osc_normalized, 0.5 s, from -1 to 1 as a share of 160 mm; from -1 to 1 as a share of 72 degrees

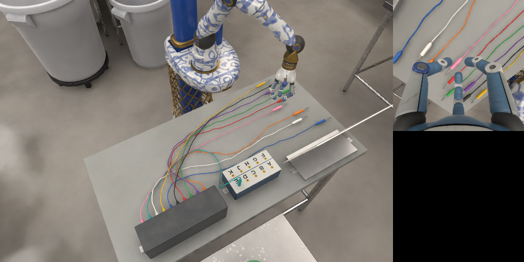R 483 160 1000, 20 -22 -96, -96 -25 -14, 30, tips 0 -23 146, 19 11 147, -20 12 147. Base. Camera 1080 -560 2007, -51 24 -83, 47 88 -4

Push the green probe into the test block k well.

[-0.376, 0.605, -0.165, 0.154, 0.052, -0.074, 0.58, 0.000, 0.000, 0.000, 0.000, 0.000, 0.000, 0.000, 0.000, 0.000, 0.000, 0.000, 0.000]
